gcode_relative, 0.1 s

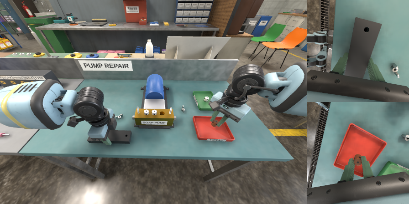R 474 -273 66, 0 -1 -100, 80 60 -1, 20. L 429 187 17, 0 1 -100, 100 -2 0, 50. Base. Head 0 45. Camera 219 0 438, 71 0 -71, 0 -100 0

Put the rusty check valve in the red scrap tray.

T1 G91 G1 X-0.7 Y-0.2 Z0.0 A0.0 B0.0 C0.0 S1.2
T2 G91 G1 X0.0 Y0.0 Z0.0 A0.0 B0.0 C0.0 S39.9
